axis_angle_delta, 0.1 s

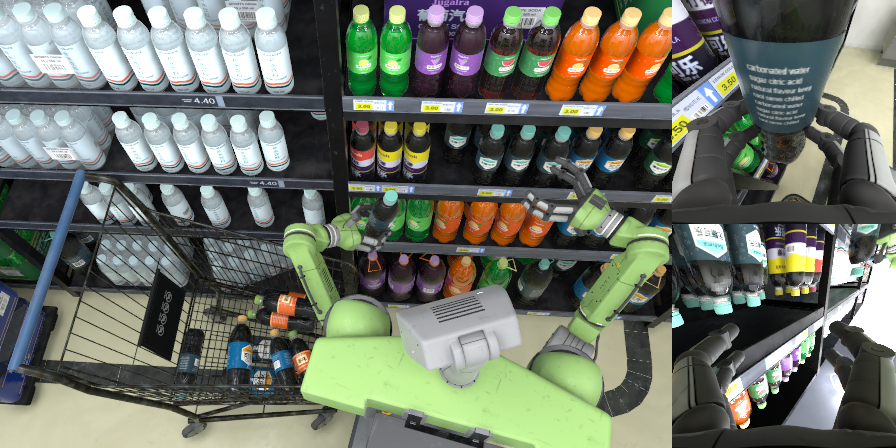R 534 -119 1283, 44 90 -1, -90 44 2, 101, tips 18 -58 147, 18 59 147, -18 58 147, -18 -59 147. L 457 243 1045, 60 -65 -46, -77 -63 -12, 52, tips 18 32 146, 18 -36 146, -18 -38 146, -18 34 146. Base. Camera -251 86 2432, 43 17 -88, 27 -96 -5

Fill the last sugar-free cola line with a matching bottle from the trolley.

right position: 0.0 0.0 0.0; thumb: 0.0 0.0 0.0; index: 0.0 0.0 0.0; middle: 0.0 0.0 0.0; ring: 0.0 0.0 0.0
left position: 2.1 -5.7 2.6; rotation: -0.55 0.12 -0.82 7.6; gripper: 3.7; thumb: 0.0 -3.3 -1.4; index: 0.0 5.1 -2.3; middle: 0.0 5.2 -2.3; ring: 0.0 -4.9 -2.3
base: 0.0 0.0 0.0
